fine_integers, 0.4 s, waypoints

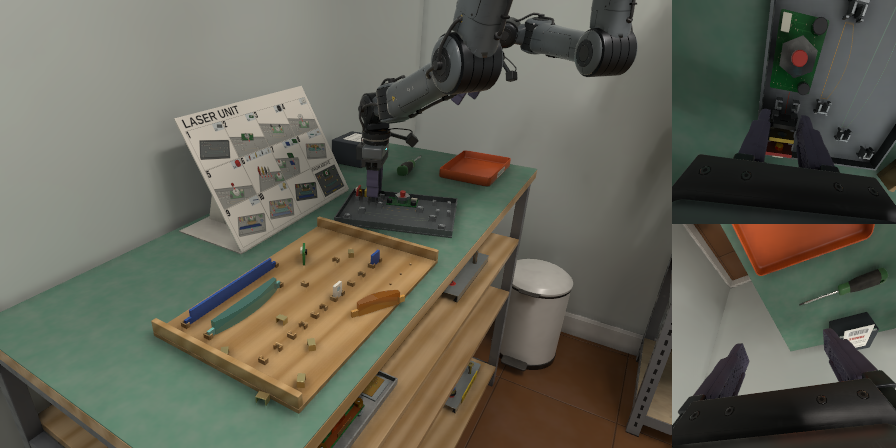R 397 -401 203, 48 -1 -88, 1 100 0, 94. L 415 28 34, 0 0 -100, -41 91 0, 35. Base. Camera -256 975 499, 58 -69 -44, -76 -64 0
39745,-40073,20338,128,26405,-67,9400,41508,2822,3393,-6597,30715,38,3500,0,0,0

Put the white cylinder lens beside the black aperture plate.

39743,-40069,20337,128,26406,-66,9400,41505,2825,3789,-6603,30713,36,3980,2,-8,0
